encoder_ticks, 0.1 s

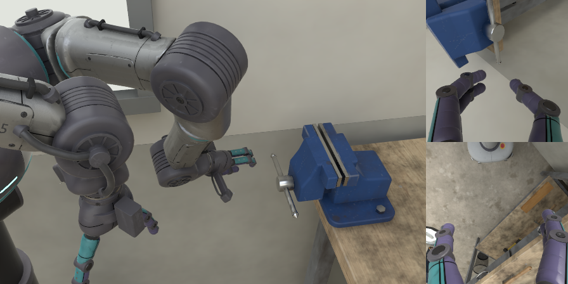R joints 147 -8 50 95 -23 -59 -31, 273 39 1169, 0 0 -100, 0 100 0, 83, tips 0 -50 96, 8 49 97, -8 49 97. L joints 107 4 -14 133 47 60 2, 214 379 992, 21 81 -56, -62 -33 -71, 23, tips 0 19 96, 8 -16 97, -8 -16 97. Torso joints 466. Camera 520 -138 1584, -43 60 -67, 81 59 1
3721,1953,2612,3130,1785,1379,1701,83,0,-50,96,8,49,97,-8,49,97,3266,2093,1890,3562,2584,2732,2072,23,0,19,96,8,-16,97,-8,-16,97,466

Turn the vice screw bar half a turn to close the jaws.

3721,1953,2612,3130,1785,1379,1700,83,0,-50,96,8,49,97,-8,49,97,3157,2100,1920,3512,2503,2895,2215,23,0,18,96,8,-17,97,-8,-17,97,466
